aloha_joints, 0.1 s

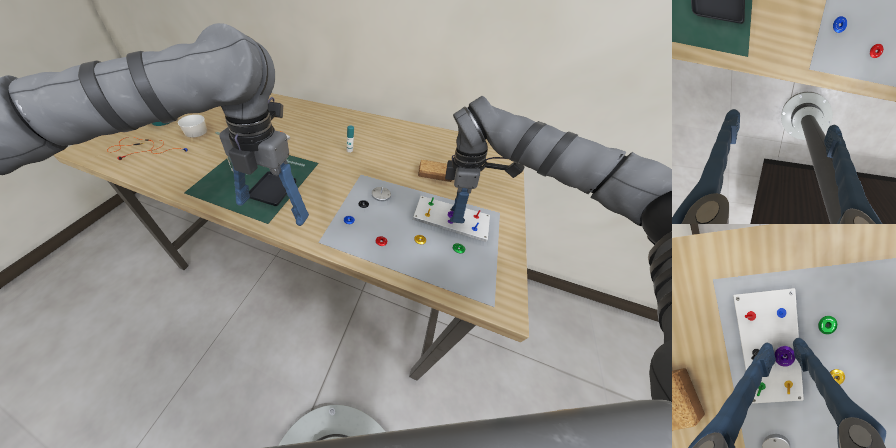R joints 77 52 -80 88 -145 122 -71, 555 -383 53, -8 -17 -98, -90 44 -1, 28. L joints 98 30 -87 104 138 -117 86, 484 84 190, 0 0 -100, -48 -88 0, 124. Camera 98 -8 562, 66 -7 -75, -10 -100 0
[1.714, 0.519, -1.512, 1.820, 2.410, -2.046, 1.495, 1.00, 1.350, 0.905, -1.398, 1.538, -2.537, 2.137, -1.238, 0.23]

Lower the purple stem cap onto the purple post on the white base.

[1.714, 0.519, -1.512, 1.820, 2.410, -2.046, 1.495, 1.00, 1.325, 0.902, -1.393, 1.532, -2.538, 2.111, -1.224, 0.20]
